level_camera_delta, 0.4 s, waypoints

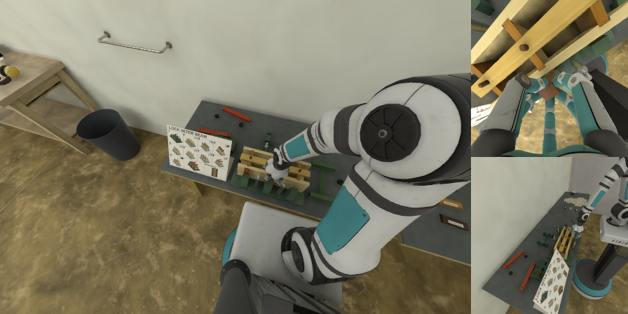R 191 734 328, 4 99 12, -31 13 -94, 18, tips 0 -17 145, 20 -6 146, 9 14 145, -9 14 146, -19 -6 146. Base. Camera 949, 0 86 50, 100 0 0

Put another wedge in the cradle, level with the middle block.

R500519503500500500485t500521486i468509477m495477486r507475484l531508478
